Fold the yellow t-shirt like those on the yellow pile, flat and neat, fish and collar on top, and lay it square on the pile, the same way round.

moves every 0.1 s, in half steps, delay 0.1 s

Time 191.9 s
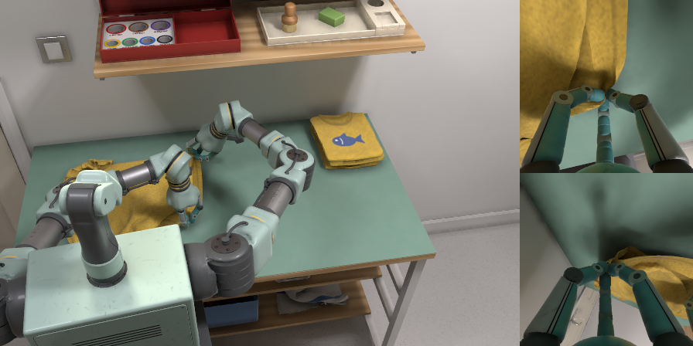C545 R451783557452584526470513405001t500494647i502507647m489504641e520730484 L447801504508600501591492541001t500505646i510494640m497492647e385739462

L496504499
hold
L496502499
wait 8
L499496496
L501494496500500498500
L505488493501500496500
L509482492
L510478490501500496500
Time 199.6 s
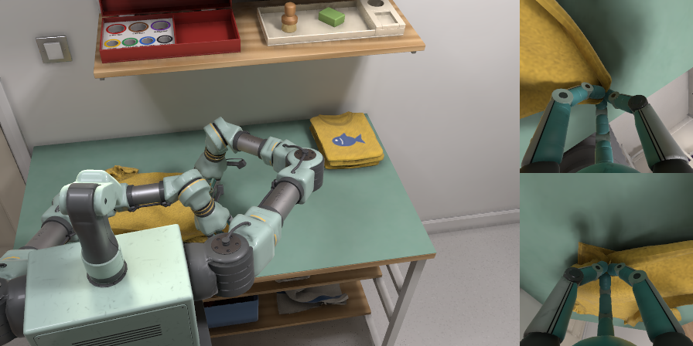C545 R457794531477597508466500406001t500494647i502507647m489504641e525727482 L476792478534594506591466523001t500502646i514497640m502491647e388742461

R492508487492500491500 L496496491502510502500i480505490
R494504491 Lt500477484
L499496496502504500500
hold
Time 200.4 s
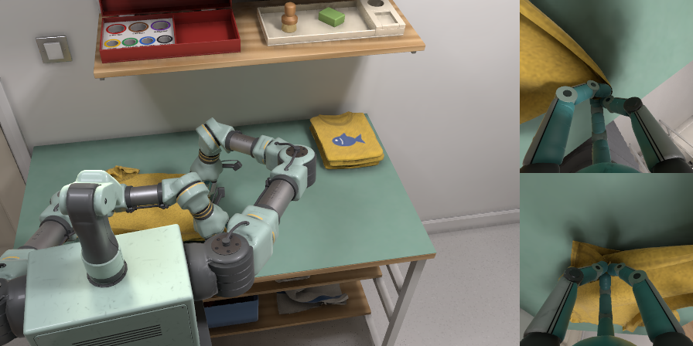C545 R456796529482598503466497406001t500494647i502507647m489504641e521727484 L476792477534594506593466515009t500492640i511507637m514491641e387742461

Rt500502494i495491491m503501499
Rt500483499i517504499m489509505 Lt500485489i484495494
Rt500478500i524509500m485512506 Li482496492
Rt500476501i526511501m483512505 Lt500487490
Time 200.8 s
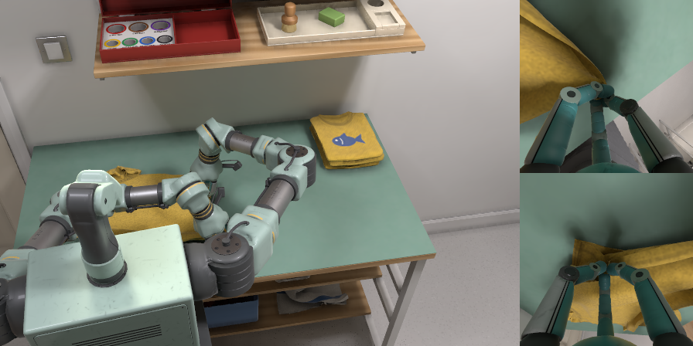C545 R456796529482598503466497406005t500489645i505506645m488505641e521727484 L476792477534594506593465515012t500490641i510509637m516491641e387742461

Rt500488501i514507501m491505502
Rt500497501i504502501m497502501
hold
Rt500504499i495497499m506497499 Lt500487489
Rt500509497i489494496m512493496
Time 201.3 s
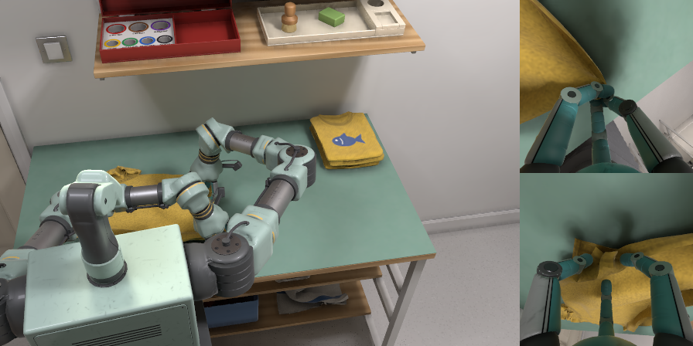C545 R456796529482598503466497406046t500469647i527515647m473516647e521727484 L476792477534594506593465515012t500490641i509509638m516491641e387742461

hold
Rt500504500i495498499m505497499
Rt500500501i500500501m500500501
Ri502501502m498501502
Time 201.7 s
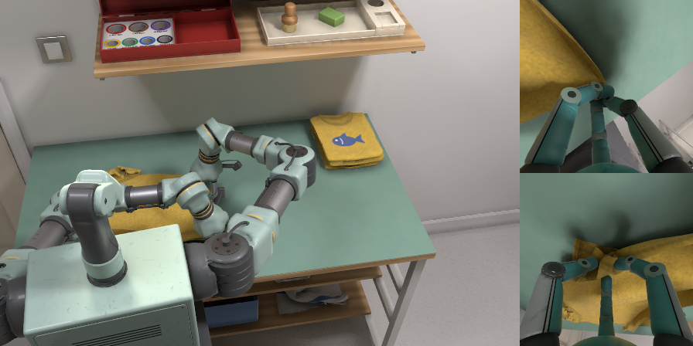C545 R456796529482598503466497406027t500477645i518511644m483510644e521727484 L476792477534594506593465515011t500490641i509509637m516491641e387742461

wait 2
R500490498500498500500t500499501i501501501m499501501
R500482498
R500472500500494498500
R500468500502492498500
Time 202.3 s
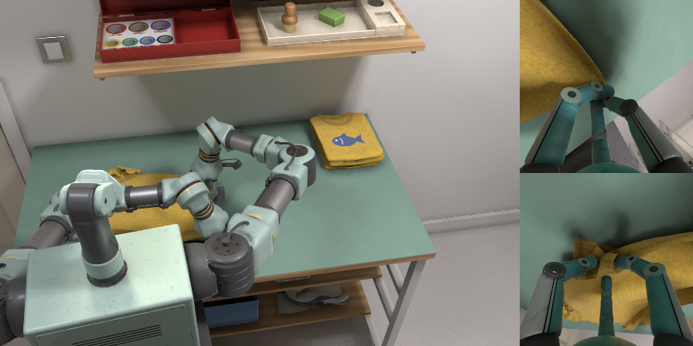C545 R456795529482598502466496406031t500476646i520512646m481511646e521727484 L476792477534594506593465515011t500490641i509509637m516491641e387742461

R500464502503488495500t500497500i504502500m495503500
R503464504503486495500t500494500i506503500m492504500
R503466508503482495500
R503472508503480493500
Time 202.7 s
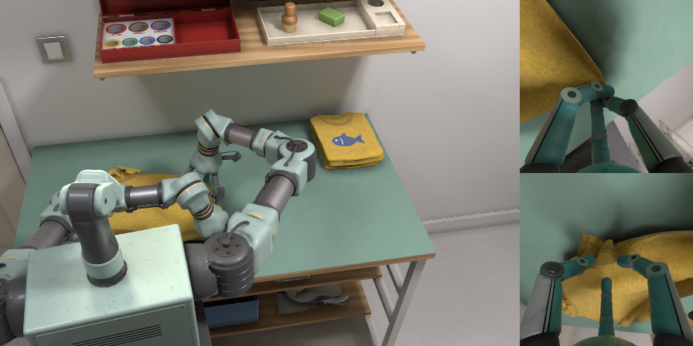C545 R457789530484599503473498404040t500471646i524514646m476514646e521723485 L476792477534594506593465515011t500490641i509509637m516491641e387742461

R504482509505476493500
R502490510505474493500
R502494512505470493500
R503496516504466491500
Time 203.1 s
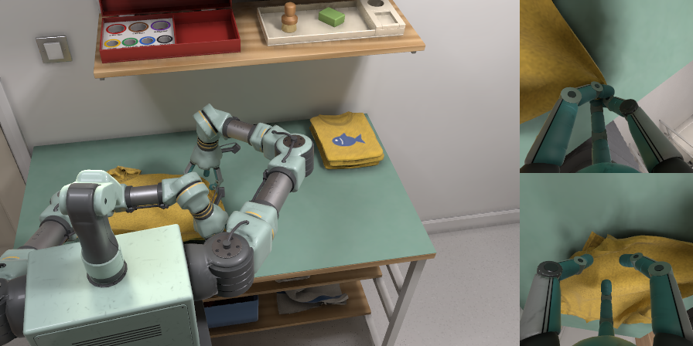C545 R458787532488599503487501401045t500470646i526515646m473515646e519720485 L476792477534594506593465515011t500490641i509509637m516491641e387742461

R505498517506462491500
R504498520506460491500
R504498522506460491500
R504500522506460489500
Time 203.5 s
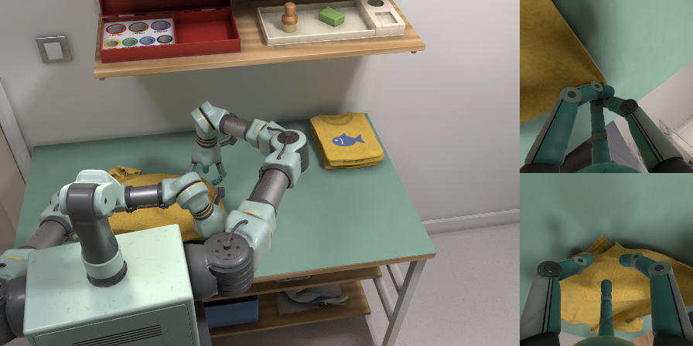C545 R459787535492600504510505401045t500470646i526515646m473515646e516718487 L476792477534594506593465515011t500490641i509509637m516491641e387742461

R504500520506462489500
R501502518506464491500
R501500516505468493500
R502500512503474493500
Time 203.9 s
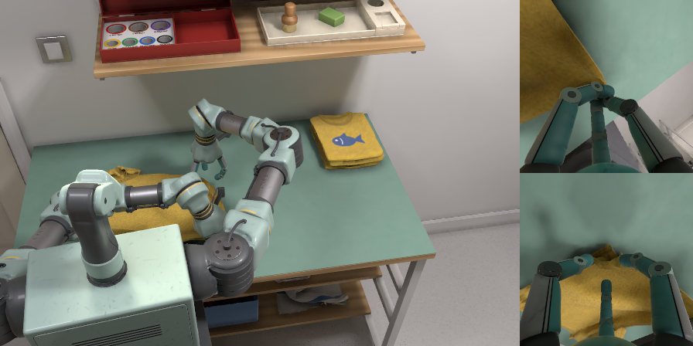C545 R459788539497600506532507406045t500470646i526515646m473515646e512716488 L476792477534594506593465515011t500490641i509509637m516491641e387742461

R501498506501484496500
R500498502
hold
hold
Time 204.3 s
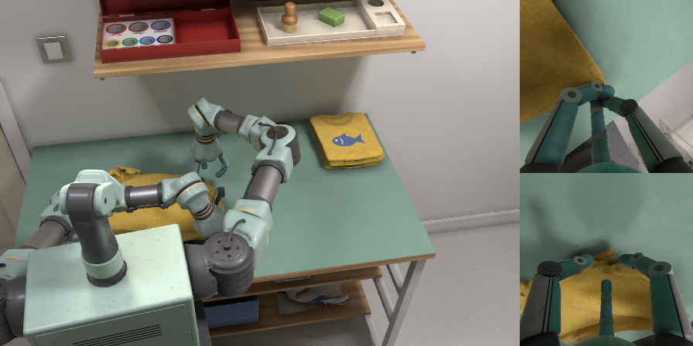C545 R460788541498600506541506409045t500470646i526515646m473515646e511716489 L476792477534594506593465515011t500490641i509509637m516491641e387742461

hold
R502500498t500504500i497498500m503498500
R504506501t500505500i496498500m504498500
R509510504498498498500
R511514504t500502499i497498499m503498499
R511516504t500508497i489494496m511494496
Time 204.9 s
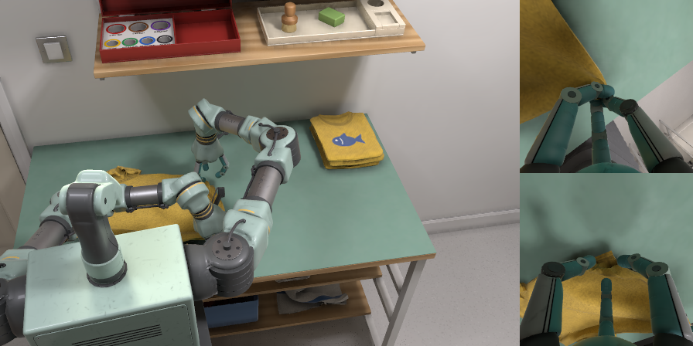C545 R461789542499600506541506409037t500474646i523513646m476514646e510717489 L476792477534594506593465515011t500490641i509509637m516491641e387742461

R509518504498500498500t500502500i498499500m502499500
R509518504t500506499i493496498m507496498
R504518501498500498500t500496502i505503502m496502502
R502520500498500498500
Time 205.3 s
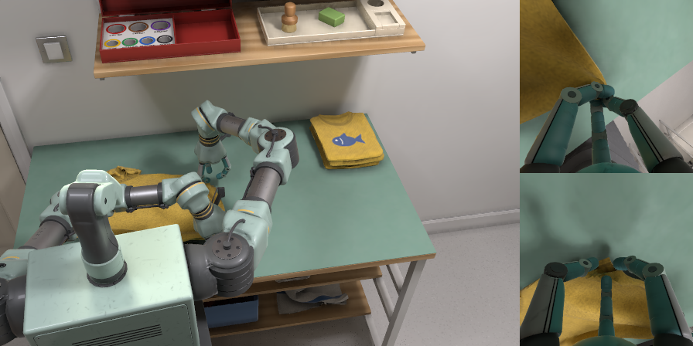C545 R463793543499600504542504409025t500479645i517510645m482510645e509718489 L476792477534594506593465515011t500490641i509509637m516491641e387742461

R499518496i505503502
R499516496498500500500
R499512494498500500500
R499508492
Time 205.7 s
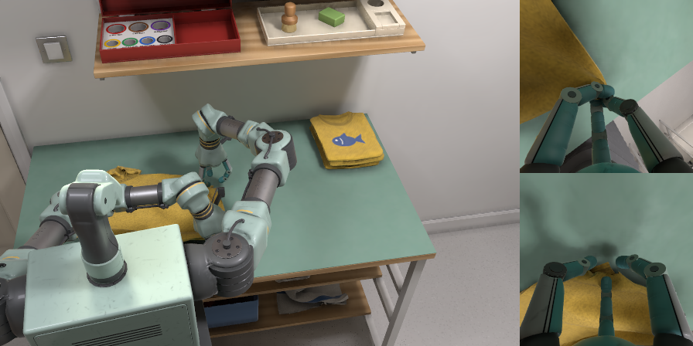C545 R463797543500600503542503409033t500475647i521512646m479512646e508721489 L476792477534594506593465515011t500490641i509509637m516491641e387742461

R496504489
R494502487
R492500487
R492498489
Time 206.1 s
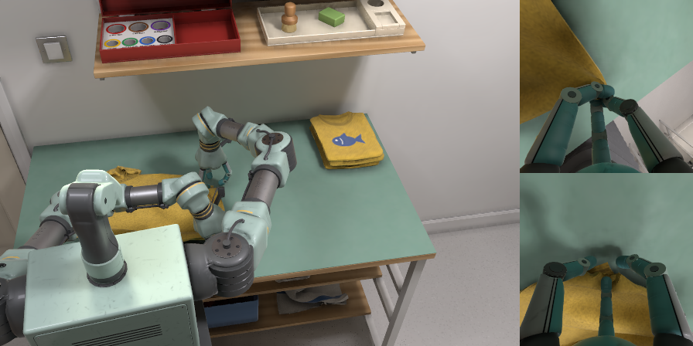C545 R463798542500600502542502409033t500475647i521512646m479512646e508722489 L476792477534594506593465515011t500490641i509509637m516491641e387742461

R492498489
hold
hold
hold
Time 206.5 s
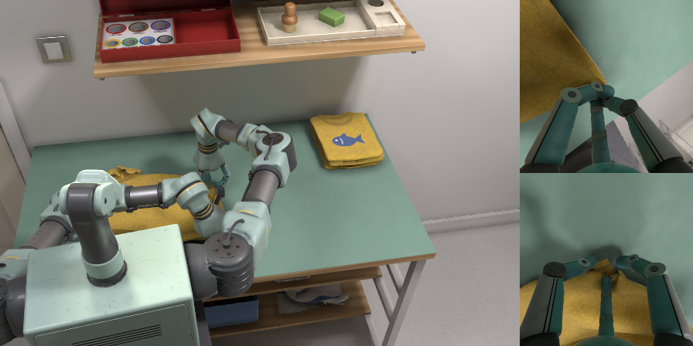C545 R461799540500600502542502409033t500475647i521512646m479512646e508722489 L476792477534594506593465515011t500490641i509509637m516491641e387742461

hold
R500490498 L497496496
R500484498
R500476500
R502474500 L497496494
R502474500500502500500 L497496492498500500500
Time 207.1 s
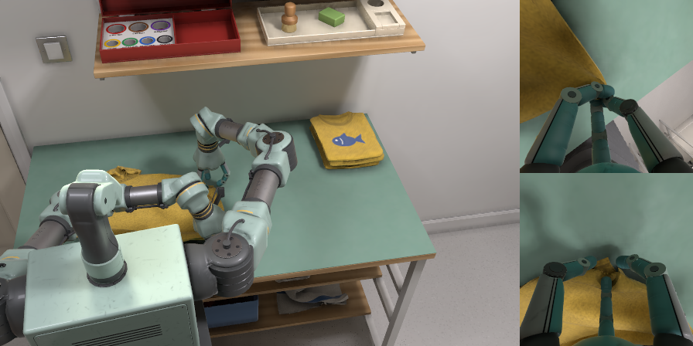C545 R461797541500600502542502409033t500475647i521512646m479512646e509721489 L475792476534594506593465515011t500490641i509509637m516491641e387742461

R502476500 L496496491
R500480498 L496496489
R498484498 L496496487
R497488496 L495496483
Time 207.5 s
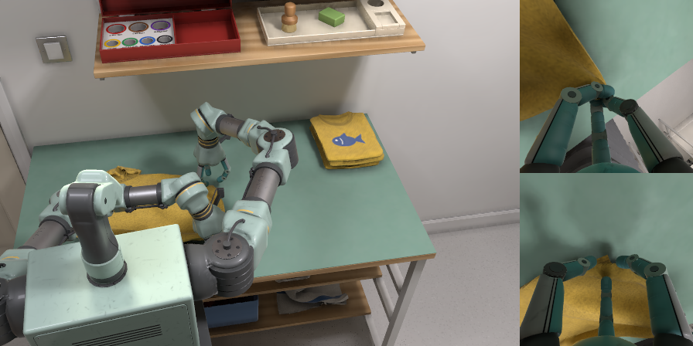C545 R462793541500600502541502409034t500475647i521512646m479512646e509719489 L475792475534594505593466516011t500490641i509509637m516491641e386742462

L496498476
R499492496 L495498472
L496498468
L496496468
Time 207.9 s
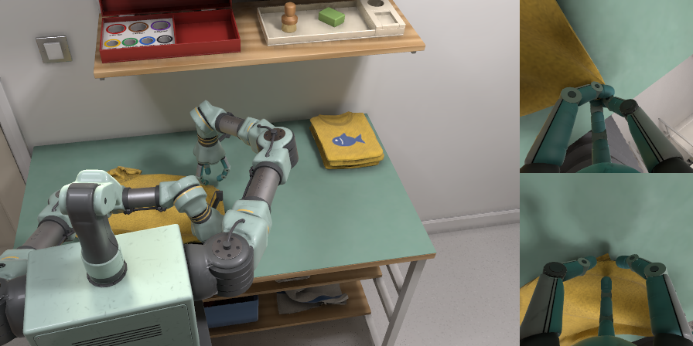C545 R462792541500600502541502409034t500475647i521512646m479512646e509718489 L474792472534594505593466516011t500490641i509509637m516491641e385742461

L496498468
L497498472
L497498474
hold
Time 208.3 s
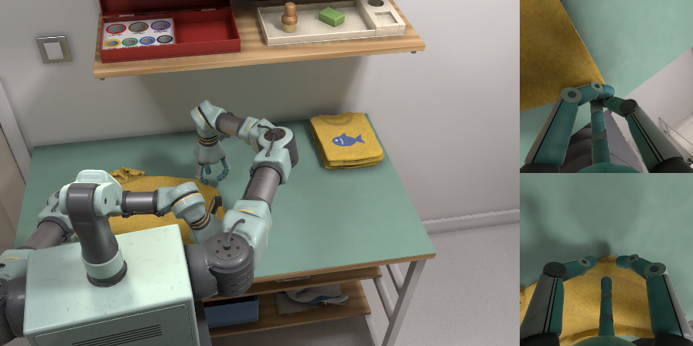C545 R462792541500600502541502409034t500475647i521512646m479512646e509718489 L474792467534594505593466516011t500490641i509509637m516491641e385743461

hold
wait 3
R500496498
R506496501
R515496503
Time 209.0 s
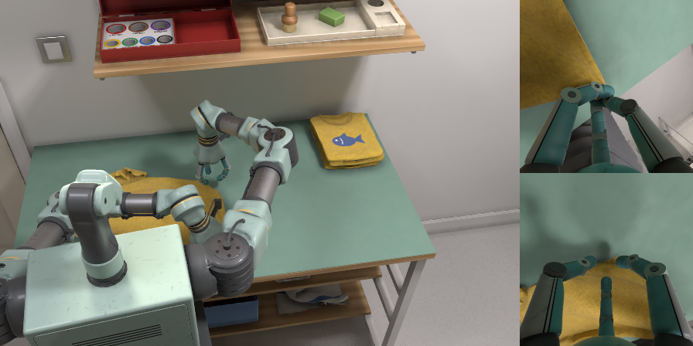C545 R462792541500600502541502409034t500475647i521512646m479512646e509718489 L474792465534594505593466516011t500490641i509509637m516491641e385743461

R525500506
R530502507
R529506505498500500500
R523508504
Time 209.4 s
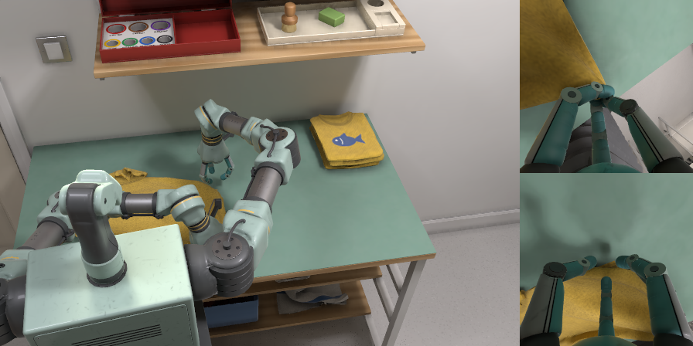C545 R465792542500600502541502409034t500475647i521512646m479512646e511718489 L474792466534594505593466516011t500490641i509509637m516491641e385743461

R516512501
R512514500498500498500
R508514499
R504512497
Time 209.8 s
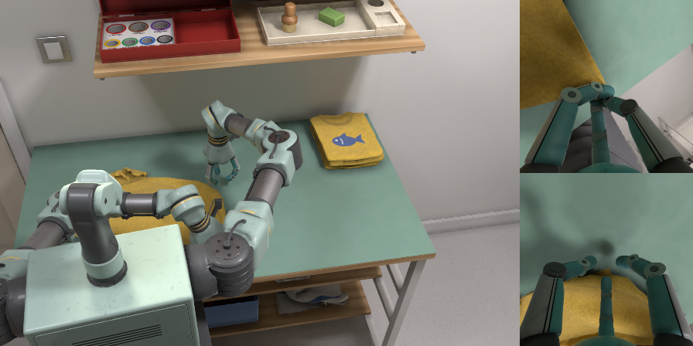C545 R469795543500600501541501409034t500475647i521512646m479512646e512719488 L474792466534594505593466516011t500490641i509509637m516491641e385743461

hold
hold
hold
R499502496
R499506494
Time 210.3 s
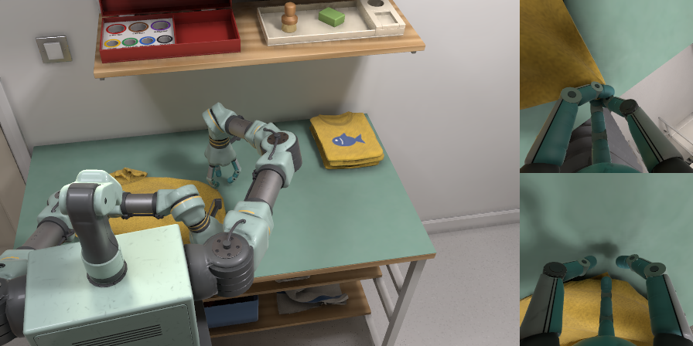C545 R470797543500600500541500409034t500475647i521512646m479512646e511720488 L474792466534594505593466516011t500490641i509509637m516491641e385743461

R499508494500498500500
R499508494
hold
hold
